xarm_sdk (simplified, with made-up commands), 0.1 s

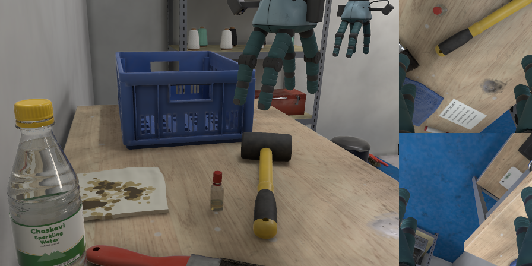R 505 -236 191, 0 0 -100, 0 100 0, 112, tips 19 -66 131, 19 66 131, -19 66 131, -19 -66 131. L 371 396 191, 0 0 -100, 0 -100 0, 112, tips 19 66 131, 19 -66 131, -19 -66 131, -19 66 131. Camera 119 844 296, 63 -71 -32, -74 -67 2
right.set_servo_cartesian([505.0, -235.7, 191.0, -179.9, -0.2, 179.9])
right.set_gripper_position(850)
right.move_thumb(18.6, -65.8, 131.2)
right.move_index(18.6, 65.7, 131.2)
right.move_middle(-18.6, 65.7, 131.2)
right.move_ring(-18.6, -65.7, 131.2)
left.set_servo_cartesian([371.0, 395.6, 191.4, 179.9, 0.1, 0.0])
left.set_gripper_position(850)
left.move_thumb(18.6, 66.1, 131.0)
left.move_index(18.6, -66.2, 131.0)
left.move_middle(-18.6, -66.2, 131.0)
left.move_ring(-18.6, 66.1, 131.0)

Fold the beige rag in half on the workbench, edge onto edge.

right.set_servo_cartesian([504.9, -235.7, 163.7, -180.0, 0.0, 179.9])
left.set_servo_cartesian([371.3, 395.4, 163.9, 179.9, 0.0, 0.0])
